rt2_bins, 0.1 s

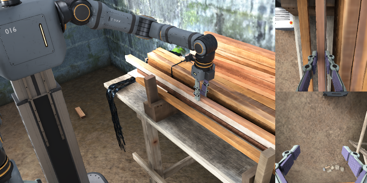R 641 -216 265, 0 0 -100, 0 100 0, 106. L 391 533 161, -17 0 -99, 0 100 0, 19. Camera 1232 -156 836, -78 38 -50, 51 85 -14

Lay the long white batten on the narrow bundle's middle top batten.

0 128 128 128 128 128 128 0 128 128 128 128 128 128 254
